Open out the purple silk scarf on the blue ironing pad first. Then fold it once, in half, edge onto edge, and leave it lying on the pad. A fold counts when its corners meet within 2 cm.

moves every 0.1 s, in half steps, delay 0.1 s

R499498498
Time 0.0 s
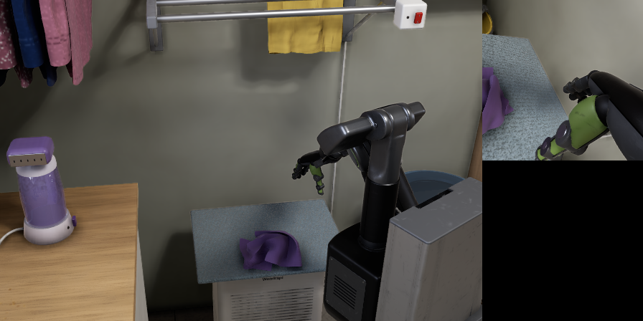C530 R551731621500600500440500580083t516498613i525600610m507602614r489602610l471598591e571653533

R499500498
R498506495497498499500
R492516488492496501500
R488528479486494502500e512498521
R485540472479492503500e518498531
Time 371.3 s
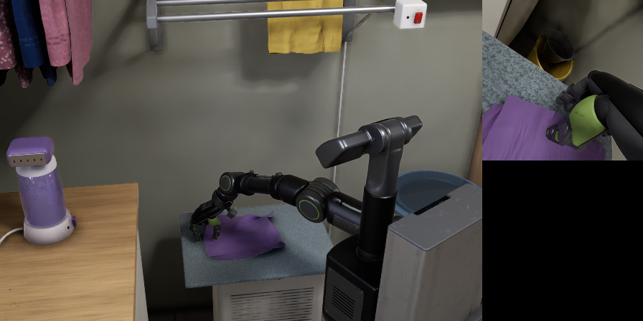C530 R475777616512599505402511513035t516524613i525575614m506576614r488546563l474544559e551709564

hold
hold
R500498500
hold
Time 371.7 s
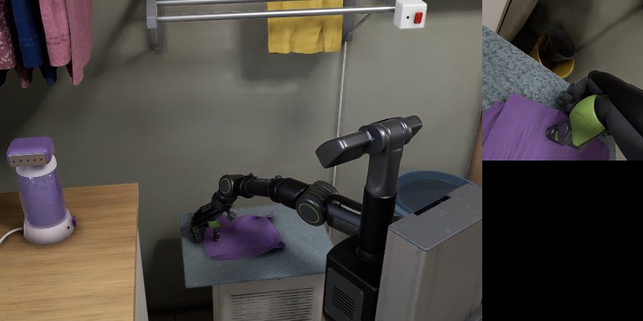C530 R475778616512599505402512514035t516524613i525575614m506576614r488546563l474544559e551712564

hold
hold
R504498498t500505500i500495499m500496500
R505498498499500498500
R505498498498500496500i500494499m500496500
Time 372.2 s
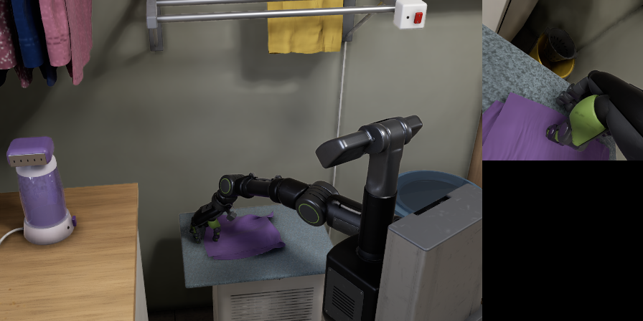C530 R475778617512599505402511514034t516524613i525574614m506576614r488546563l474544559e551712564

R505498498498500496500t500504500m500496500
R505498498498500496500m500496500
R506498499t500504500m500496500
R506500499498500496500t501505499i501500500m500498500l500500499
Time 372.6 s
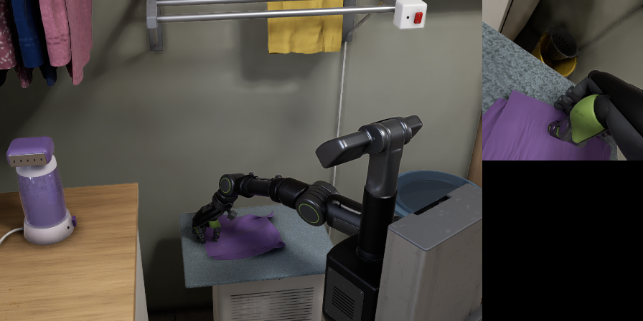C530 R476778616515599504402514513020t516530613i525564613m506569614r488546563l474544559e551712565

R505498498t500501500i501504500
R503498497499500498500t500500501
R501498497t500499501
hold
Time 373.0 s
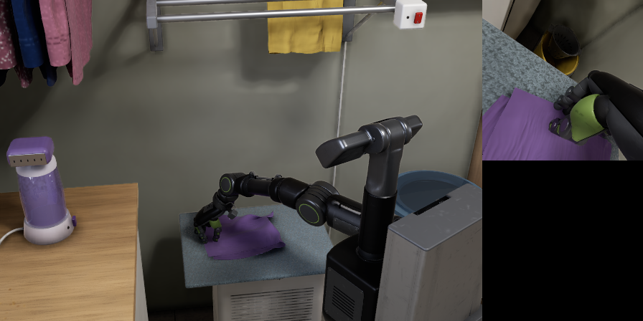C530 R477778616516599503402516513016t516533613i525563613m506567614r488546563l474544558e551712565

hold
hold
R501498497501500497500
hold
R501498497501500497500
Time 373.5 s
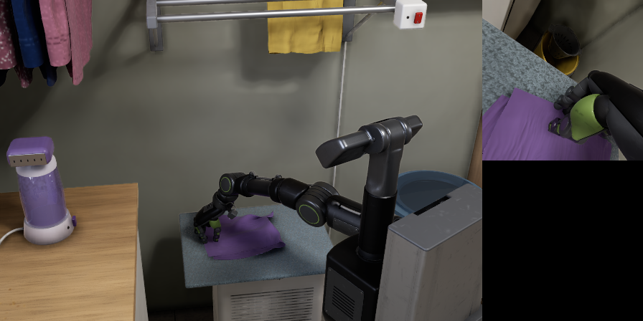C530 R477778616517599503402516513017t516533614i525564613m506567614r488546563l474544558e551713565

R501498497502500499500
R501498497504500498500
R499498498504500498500
R502498499503500497500
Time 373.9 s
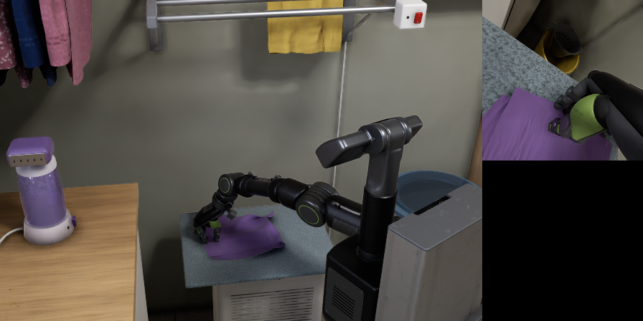C530 R477779616518598504402517513017t516533614i525564613m506567614r488546563l474544558e551712564

hold
R501498497501500497500
R501498497503500497500
hold
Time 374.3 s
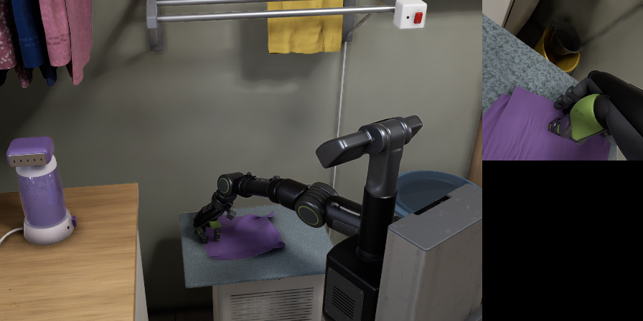C530 R477778616520598506403519514017t516533614i525564613m506567614r488546563l474544558e550713564

hold
R501500497502500499500
R501502497
hold
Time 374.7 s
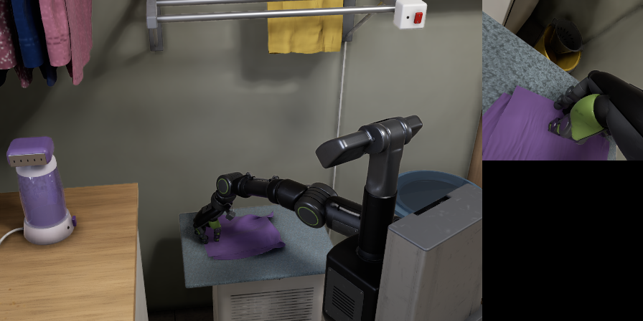C530 R477778616521597507403520514017t516533614i525564613m506567614r488546563l474544558e550712563

hold
hold
R501500497500498500500
R502500495m501499501
R504500494
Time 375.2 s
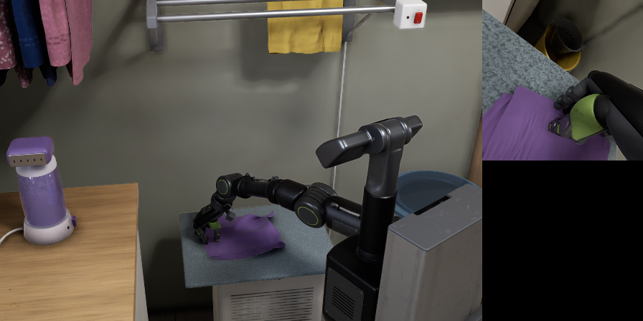C530 R478779616521597508403520513017t516533614i525564613m506567614r488546563l474544558e550712563

R503500492
R503502492
R503502492
R504502494m500501500
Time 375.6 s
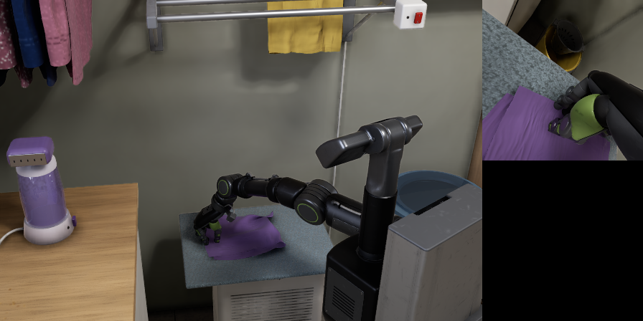C530 R478779615521597508403520513016t516533614i525564613m507566615r488546563l474544558e549709562

R504502494
R504502494m500502500
hold
hold
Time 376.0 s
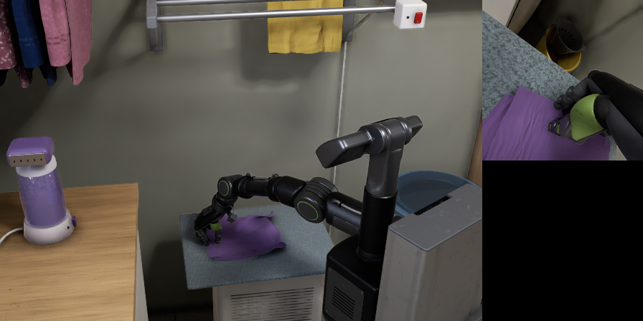C530 R478779614521597508403520513016t516533614i525564613m507567614r488546563l474544558e549707562

R501500497
hold
R501496497
R501490497
R499482498m500501500
R499476498
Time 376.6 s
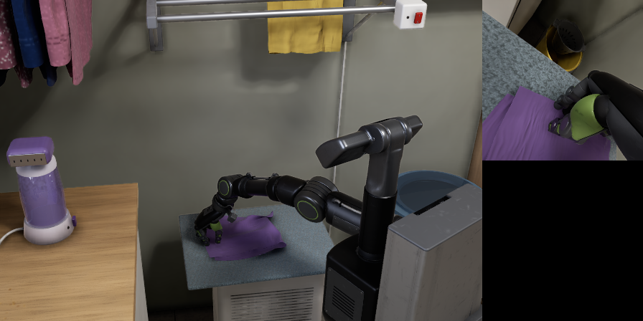C530 R479779614522597508403520513017t516533614i525564613m507567614r488546563l474544558e549707562

R499480498m500499500
hold
hold
hold
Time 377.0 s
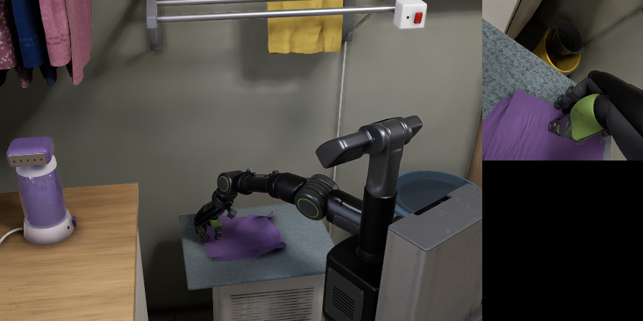C530 R478775614522597508403520513017t516533614i525564613m507567614r488546563l474544558e549705561

R508496490502504504500t500499500i500504501m500501500e508462499
R514496478504506509500t500494500i500510501m500507500e514432492
R519494463507508510500t500488500i500514501m500512500e519418485
R522496457509508509500t500485500i500515500m500515500e522424481
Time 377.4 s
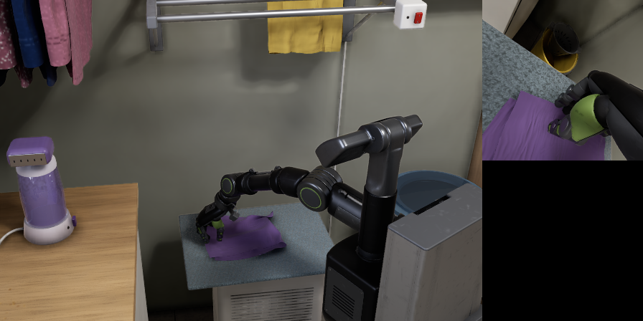C530 R480775611518598509403516516025t516530614i525570614m507571614r488546563l474544558e551698561

R523494454508510512500e523432479
R526496455508510512500
R525498458507510510500
R521500464506508508500
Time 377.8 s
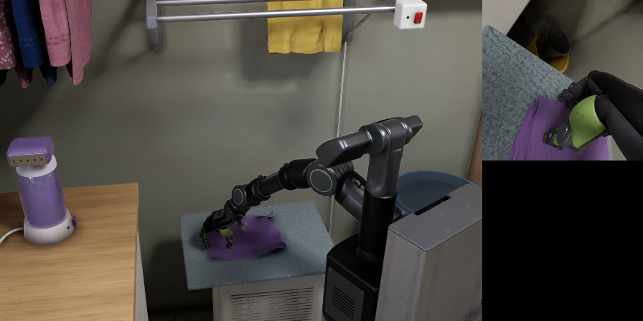C530 R485774603511598514403507524049t516517614i525581614m507583614r488546563l474544558e555684556

R515506474505506506500
R508514488
R502518495i500502500
R501518497
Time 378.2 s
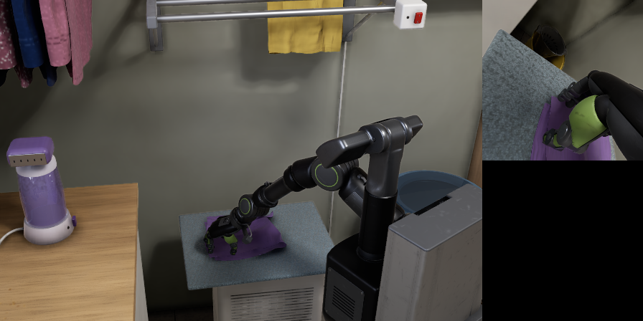C530 R487776599507598516404503527050t516516614i525581614m507584614r488546563l474544558e558679554

hold
R500502500
hold
hold
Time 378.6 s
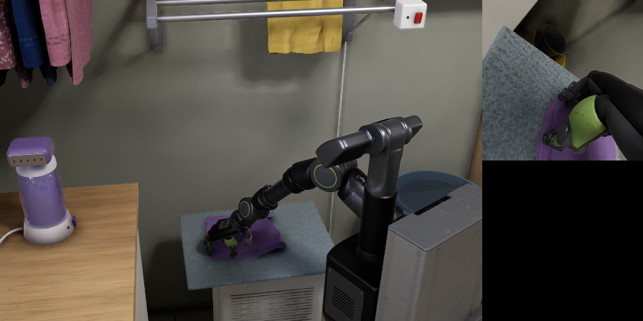C530 R487778598507598516404503527051t516516614i525583614m507584614r488546563l474544558e557681555

hold
R501500497498502501500
hold
hold
R502498499501502502500
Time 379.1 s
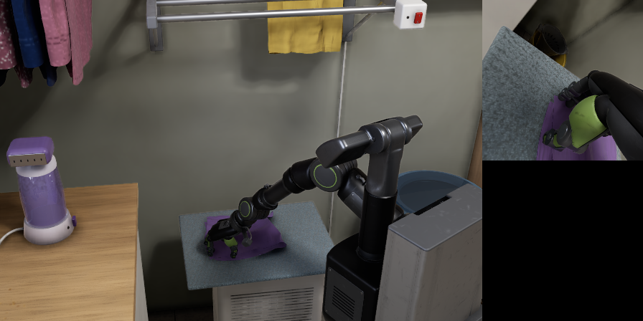C530 R487778598507599515404503528051t516516614i525583614m507584614r488546563l474544558e557681555

hold
R502498499499502503500
R502498499498502501500
hold
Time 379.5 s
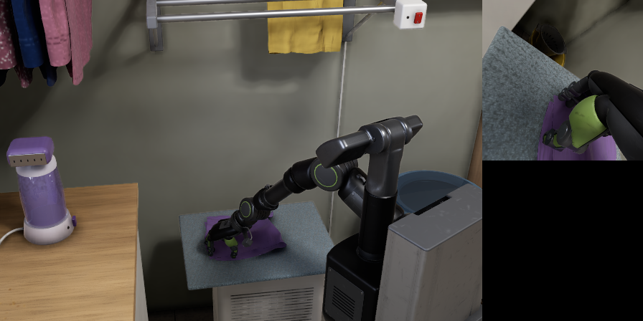C530 R487778599506599515404502529051t516516614i525583614m507584614r488546563l474544558e558681556

R499498498500502500500
R499500498
R502500499499502503500
hold
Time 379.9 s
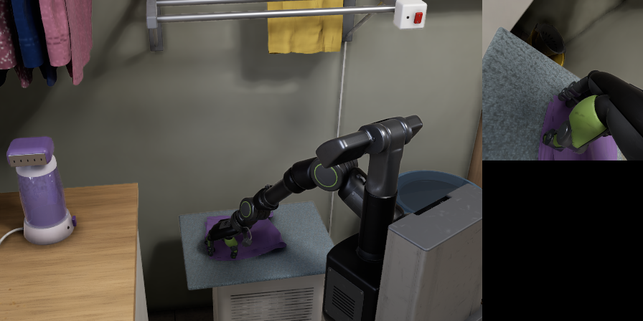C530 R487778598506599514405502530051t516516614i525583614m507584614r488546563l474544558e558681556

hold
R499498498500502500500
hold
R502498499499502503500
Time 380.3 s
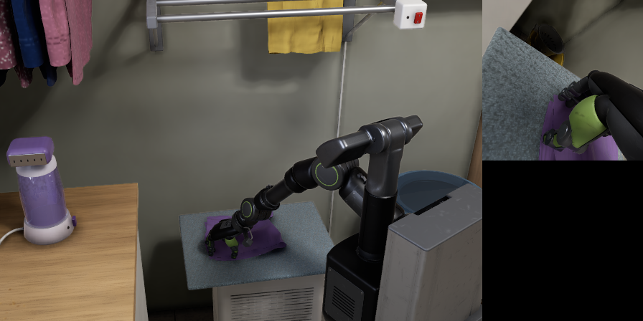C530 R487778599505599514405501531051t516516614i525583614m507584614r488546563l474544558e558681556

R502500499499502503500
R502500499
R499500498
R502502499501502502500
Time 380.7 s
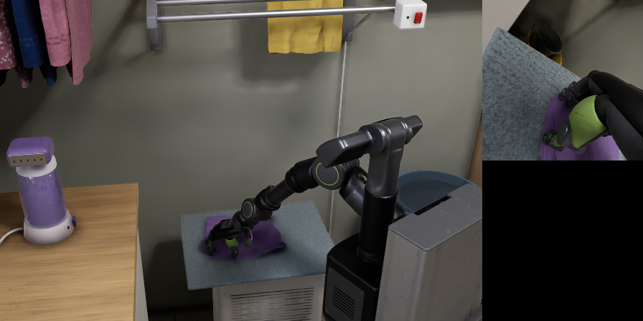C530 R488778599505599513405500532051t516516614i525583614m507584614r488546563l474544558e559680557

R502504499
R501504497501500502500
hold
hold
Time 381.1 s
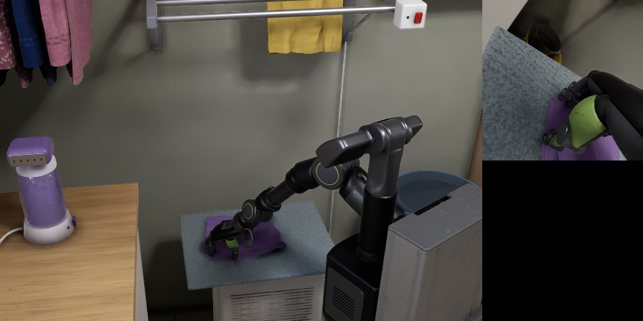C530 R488779599504599513406499533051t516516614i525583614m507584614r488546563l474544558e559681558

hold
Rt501504499i500499500m500499500
R502500499t501510498i500496500m500496499r500500499l500500499
R502500499499502498500t502517497i500493500m500492499r500500498l500500498
R502500499t502521496i500491500m499490499r500500498
Rt500494501i500502500m500502500r500500501l500500501
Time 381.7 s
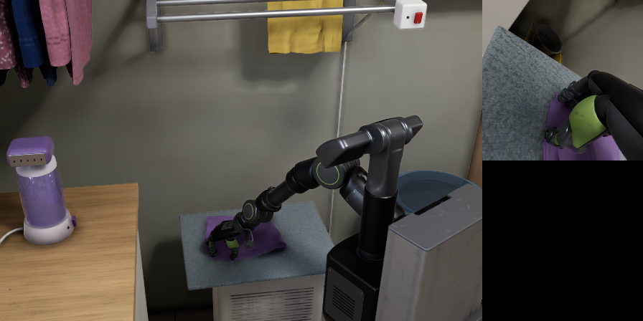C530 R488779598504599513406499533043t516521613i525580614m507581614r488546563l474544557e559681557

R501500497500498500500i500505500m500505501l500500502
R501500497500496500500i500507500
R501500497500494500500i500505500
R501500497500494500500t500495501i500501500
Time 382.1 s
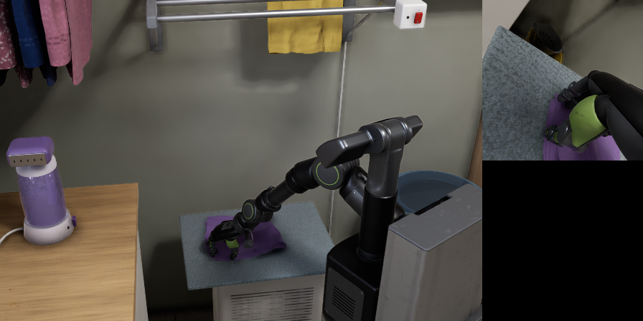C530 R488779598504599513405500532042t517522613i525581614m507581614r488546563l474544558e559681558

R499500498500494500500
R499500498500494500500t500496501
R501500497500494500500i500499500
R501500497500494500500t499496500
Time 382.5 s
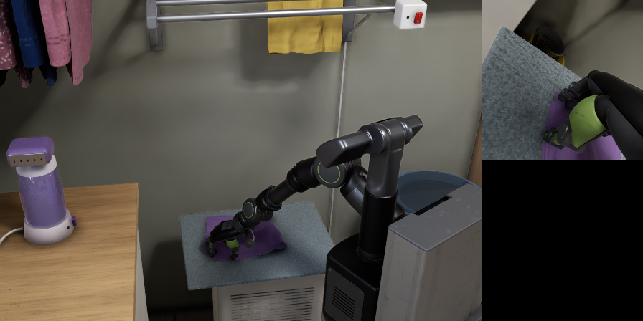C530 R488779598504599513404500528046t516520613i525582614m507581614r488546563l474544558e560681559

R501500497500494500500
hold
Rt500497500
Rt500498500
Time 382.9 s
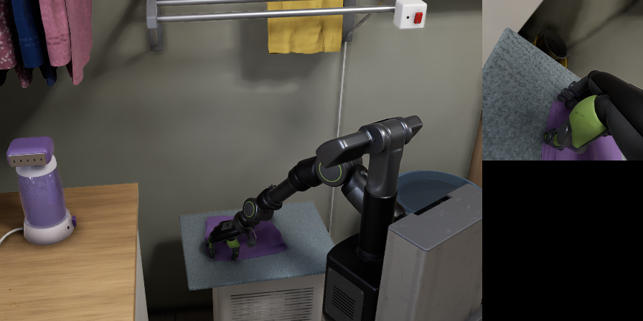C530 R488779598504599513403500525047t516518613i525581614m507581615r488546563l474544558e561681561

hold
Rt501500500i500502500m500499500
R502500499t501507499i501500500m500497499r500500499l500500499
R504502500t501512498i500497500m500495499r500500498l500500498
R509502500t501513498i500495500m500494499l501500498
R510502502t501509499m500496500r500500498l501500498
R512500501t500503500i500499500r500500498l501500498
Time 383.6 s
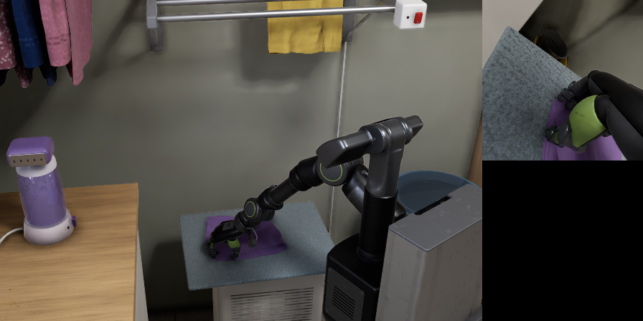C530 R489779598504599513403500525040t516523612i526580614m507578614r488546562l474544557e562681561

R513500501i500499500r500500498l500500498
R512500501t500497501r500500498
hold
Rt500496501
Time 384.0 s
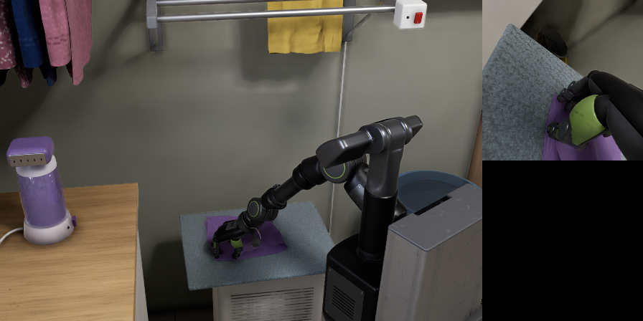C530 R491779598503599513403500525032t517528612i526579614m507575614r488546559l475544554e564680562

Rm500501500r500500501l500500501
hold
R500502500500498500500i500500501r500500502l500500502
R502502499502494499500r500500502
R501502497502492499500
R501502497500490500500i500499500m500499501l500500501
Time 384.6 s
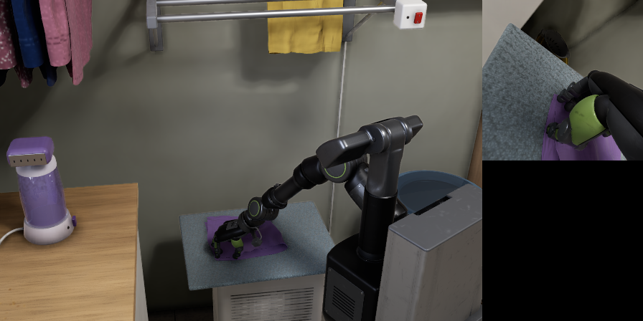C530 R491779598503599513403500523033t517527612i526579614m507576614r488546561l475544556e564680563

R500502496500488500500r500500501
R500502496500488500500m500499500
R500502496500488500500t499498501m500499500
R501502497500488500500m500499500
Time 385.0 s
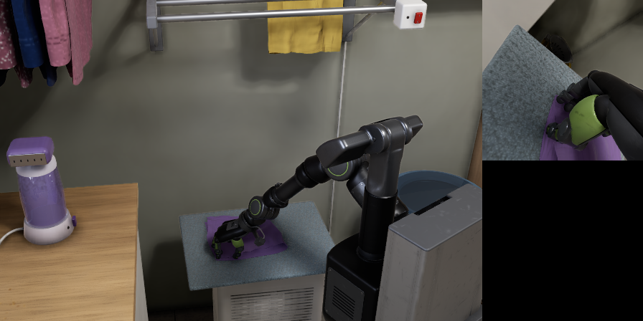C530 R491779598502599514401500516032t517527613i525577614m507575615r488546562l475544557e566681565

R501502497500488500500
R499502498500490500500t499499500i500499500m500499500
R499502498500490500500m500499500l500500501
Rm500499500
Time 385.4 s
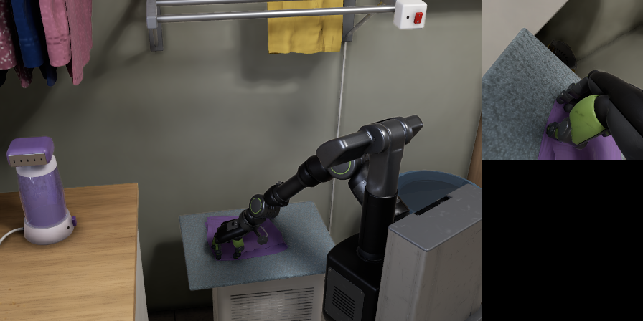C530 R491779598501599514400500509031t517527613i525576614m507574615r488546562l475544557e568682568

hold
hold
R501502497496496500500
R501502497492494501500
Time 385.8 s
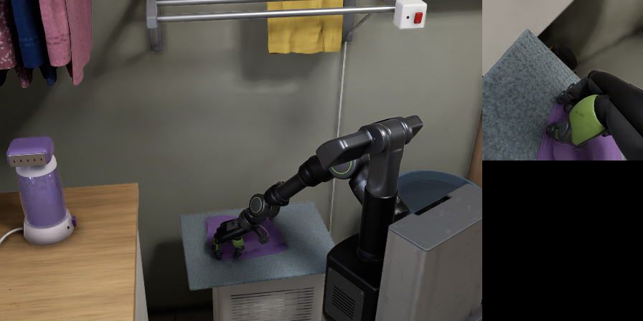C530 R491779597501599514400500506031t517527613i525575614m507573614r488546562l474544557e569683569

R500502500490494502500
R500502500490496502500
R500502500490496502500
R500502500490494502500
